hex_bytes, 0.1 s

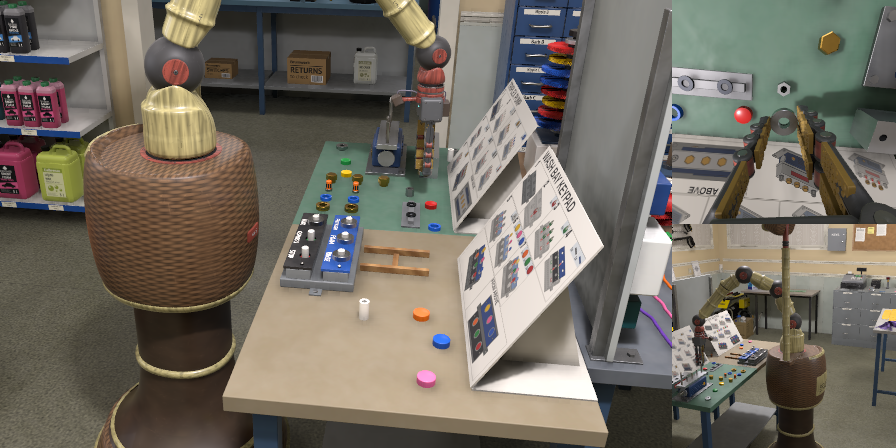R 238 591 1587, 1 100 0, -2 0 100, 34. Base. Camera 1498, 1 43 90, 100 -2 0

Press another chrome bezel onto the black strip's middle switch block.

8BD71B7DC800800800FD4800800800
